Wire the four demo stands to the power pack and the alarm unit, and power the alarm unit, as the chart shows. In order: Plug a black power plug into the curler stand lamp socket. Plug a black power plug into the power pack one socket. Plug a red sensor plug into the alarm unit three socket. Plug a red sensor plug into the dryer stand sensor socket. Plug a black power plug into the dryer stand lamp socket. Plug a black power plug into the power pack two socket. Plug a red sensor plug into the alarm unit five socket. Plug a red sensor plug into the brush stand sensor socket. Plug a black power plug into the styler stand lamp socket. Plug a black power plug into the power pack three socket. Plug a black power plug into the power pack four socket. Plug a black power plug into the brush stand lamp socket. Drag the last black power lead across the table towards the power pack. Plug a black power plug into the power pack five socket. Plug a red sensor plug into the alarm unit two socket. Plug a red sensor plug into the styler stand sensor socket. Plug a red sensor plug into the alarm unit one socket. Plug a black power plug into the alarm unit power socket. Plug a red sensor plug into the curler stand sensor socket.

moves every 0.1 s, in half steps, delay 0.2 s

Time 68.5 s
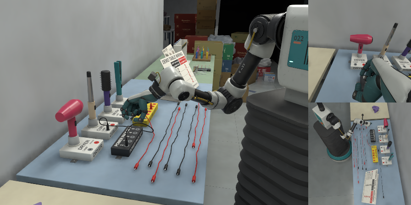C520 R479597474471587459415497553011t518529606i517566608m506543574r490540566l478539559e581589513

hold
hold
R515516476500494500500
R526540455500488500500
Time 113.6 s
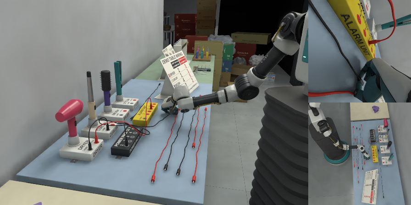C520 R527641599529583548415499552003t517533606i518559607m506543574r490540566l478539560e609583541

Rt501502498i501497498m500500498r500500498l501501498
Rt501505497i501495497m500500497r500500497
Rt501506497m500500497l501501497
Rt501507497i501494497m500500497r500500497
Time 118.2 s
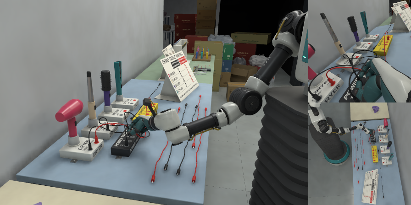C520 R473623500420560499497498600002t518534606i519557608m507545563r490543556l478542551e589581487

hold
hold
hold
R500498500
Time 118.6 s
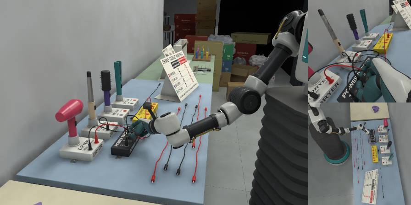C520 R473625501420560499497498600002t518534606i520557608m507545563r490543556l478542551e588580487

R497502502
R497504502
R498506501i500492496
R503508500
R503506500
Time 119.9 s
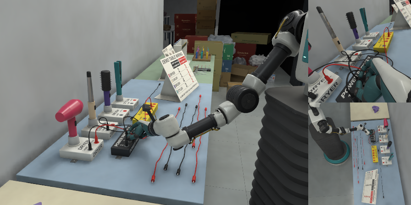C520 R472627501420560499497498600001t518535606i519557608m507545563r490543556l478542551e586579488

hold
hold
R508504497t502519488i504482487
R511506494t503520487i505481487
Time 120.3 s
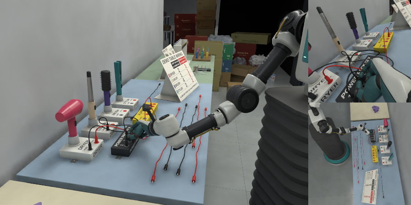C520 R472627501420560499497498600001t517535607i518557609m507545563r490543556l478542551e586579488

R512508493
R512508493
R512512493499500498500
R509510496
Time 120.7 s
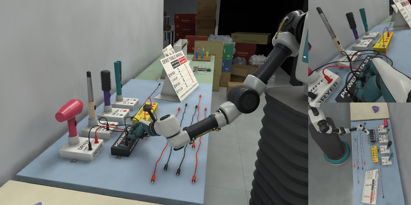C520 R473627501420559499497498600001t518535607i518557609m507545563r490543556l478542551e587580488

hold
hold
hold
R508514494t501524484i505478484
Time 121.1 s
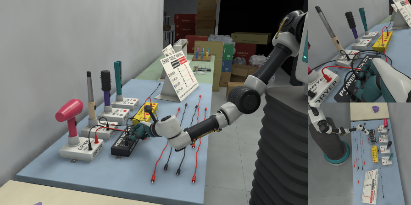C520 R474628501420559499497498600001t520535607i518557608m507545563r490543556l478542551e588580488

R511520492t501524483i505478483
R512528493
R512530493t501525482i505477483
R511528494
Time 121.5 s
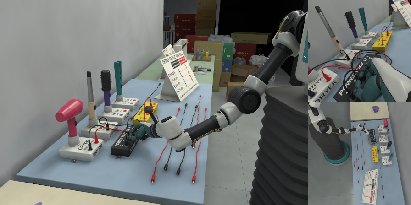C520 R474629500419559499497498600001t520535607i519557608m507545563r490543556l478542551e588580488

Ri505478484
hold
hold
hold
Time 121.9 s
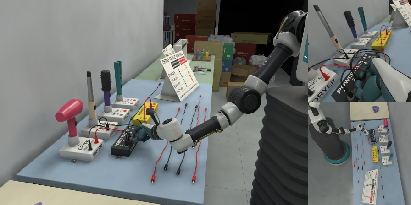C520 R475631500419559499497498600000t520535607i519556607m507545563r490543556l478542551e588580488

hold
R502516496
hold
R502516499
hold
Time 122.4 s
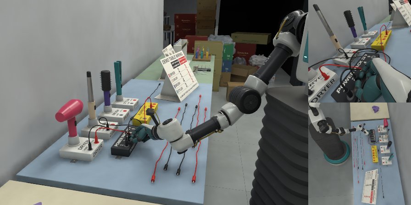C520 R475631500419559499497498600000t520535607i519556607m507545563r490543556l478542551e588580488

R503518500
hold
hold
R502518499i505479487
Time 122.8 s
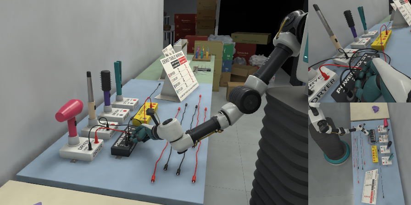C520 R475631500419559498497498600000t520535607i519556606m507545563r490543556l478542551e588580488

Rt501517490i503486492
Rt501514492i502488494r500500501
Rt501511494i502491496m500500501l501500501
Rt500509495i501493497m500500502r500499502
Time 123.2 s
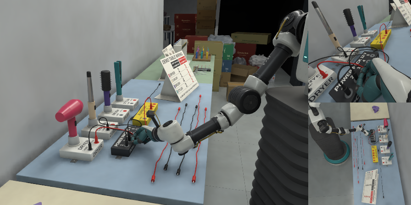C520 R476633500420560499497498600000t519541604i520550604m507545563r490543556l478542551e588580488

Rt500506498i501495499m500500503r500499502l501499502
Rt499504500i500498501m500499503r500499503l500499502
Rt498501501i499500502m500499503r500499503l500499503
R494502499t498502500m500499503r500499503
Rt499503499i500499500m500500503
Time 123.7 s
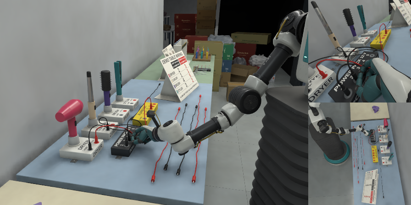C520 R476633500420560499497498600000t520540604i521550605m507544566r490542558l479541553e588580488

Ri500498500l501500501
R499500498t499504499i500497500
R503494498t499505498i500496499
R505490496t499502499i500499500r500500501
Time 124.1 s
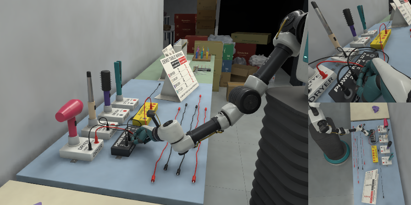C520 R476633500420560499497498600000t519540604i520551605m507543569r490541561l479540555e588580488

R505488496t499496501i499506501m500500502r500500502l500500502
R504482499t499491502i498513502m500499503r500499503
R503478500t499490501i498513502m500499504r500499503
R501478502m500500502l500500502
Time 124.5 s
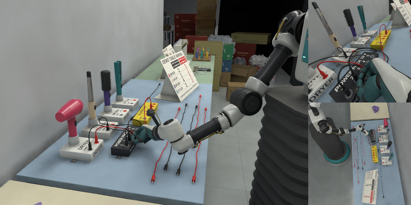C520 R477631500420560498496498600000t518536606i519556607m507543571r491541563l479540557e591582488

R501480502m500501502r500500502
R498484501l500499501
R494490499l500499501
R492494499
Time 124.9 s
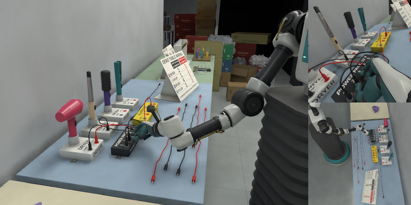C520 R476628501420560498496498600010t517529606i517565608m507543574r491540566l479540559e592583488

R492496499
R492496499
R492496499
R494498499
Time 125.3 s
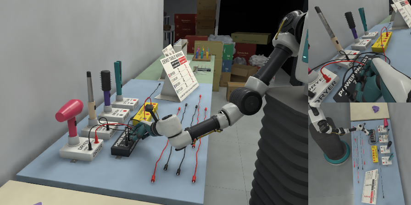C520 R474627501420560498497498600010t517529606i517565608m507544574r491540566l479539560e590581488

R496496498
hold
hold
hold
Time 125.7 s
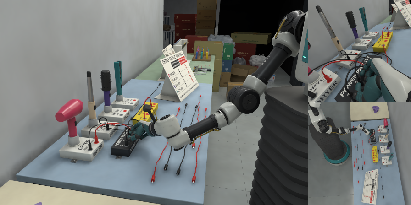C520 R473627501420560498497498600010t517529606i517565608m507544574r491540566l479539560e587580488

hold
R504498499
Rt501505500i501495500
R504498499
Ri500495500
Rt500497500i500495500
Ri501495500
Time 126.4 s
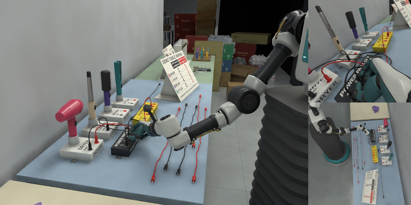C520 R473628501420560498497498600005t518532607i518561608m507544574r491540566l479539560e588580488

Ri501495500
Rt500502499i500498499
Rt501507498i501495497m500500498r499500498l500500498
Rt501511496i502492495m500500497r500500497l501500497
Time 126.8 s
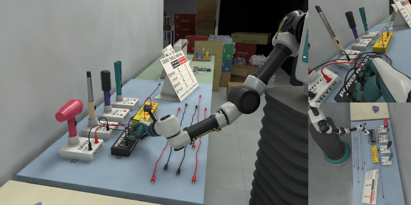C520 R473628501420560498497498600005t518530607i519556608m507544574r491540566l479539560e588580488

Rt501510496i502491495m500500497
Rt501510496m500500497r500500497l501501497
Rm500500497r500500497
Ri500490494m500500497l500500498
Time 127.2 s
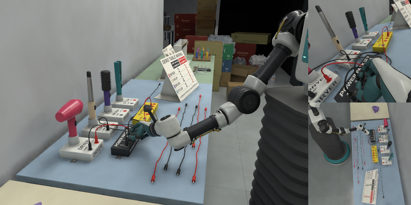C520 R473628501420560498497498600002t518533606i520556608m507544571r491540563l479539557e588580488

Rt500510495m500500497r500500497l500500498
Rt501509496i502491495m500500497l500500498
Rt500506497i501493497m500500497r500500497l500501498
Rt500505497i501494497m500500497r500501498l500501498
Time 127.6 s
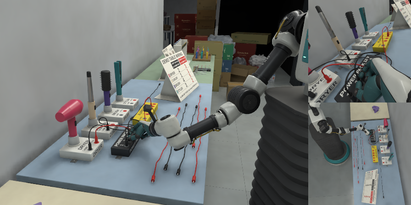C520 R473628501420560498497498600002t518533607i518556608m507544567r491540560l479540554e588580488

Rm500501498
Rr499501499l500501499
Rt500506497i501493496r499502499
R503500498t501510495i502489494
R505504496t501513493i503487492
R506510495t501514492i503486491
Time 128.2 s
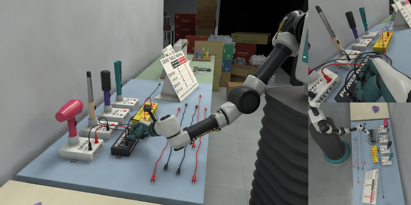C520 R473628501420560498497498600002t518533607i518556609m507545564r490542557l478542551e588580488

R508516497t502516491i504484490m500500499r500501499
R508522497t502518489i504482487
R509524496t502520488i505480486
R509524496t501522486i505478483
